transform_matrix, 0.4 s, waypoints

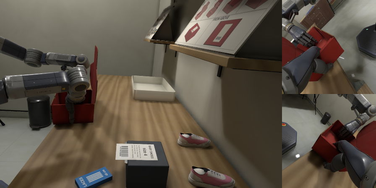R 556 -131 830, -1 6 -100, -14 99 6, 42, tips 16 25 125, 23 83 128, 3 81 130, -15 77 125, -27 76 110. L 559 89 817, 0 -2 -100, 30 96 -2, 2, tips 19 -42 123, 20 -61 125, 4 -57 123, -12 -53 120, -27 -56 108. Base. Camera 606 -908 1193, 30 91 -30, 95 -28 9
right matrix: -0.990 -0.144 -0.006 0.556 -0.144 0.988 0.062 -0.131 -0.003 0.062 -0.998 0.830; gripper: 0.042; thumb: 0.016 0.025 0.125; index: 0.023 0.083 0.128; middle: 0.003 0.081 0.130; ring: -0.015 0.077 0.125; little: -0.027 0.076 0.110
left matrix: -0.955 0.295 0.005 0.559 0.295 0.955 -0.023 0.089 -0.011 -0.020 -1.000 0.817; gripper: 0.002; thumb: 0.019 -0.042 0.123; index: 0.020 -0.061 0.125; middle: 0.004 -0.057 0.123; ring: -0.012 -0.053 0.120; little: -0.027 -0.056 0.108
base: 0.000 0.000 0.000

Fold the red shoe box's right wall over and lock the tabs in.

right matrix: -0.991 -0.135 -0.010 0.556 -0.135 0.990 0.035 -0.145 0.005 0.036 -0.999 0.828; gripper: 0.029; thumb: 0.016 0.024 0.125; index: 0.023 0.078 0.128; middle: 0.004 0.075 0.129; ring: -0.014 0.071 0.124; little: -0.027 0.076 0.109
left matrix: -0.955 0.296 0.000 0.558 0.296 0.955 -0.022 0.100 -0.007 -0.021 -1.000 0.808; gripper: 0.000; thumb: 0.022 -0.081 0.099; index: 0.020 -0.036 0.114; middle: 0.005 -0.048 0.120; ring: -0.012 -0.051 0.119
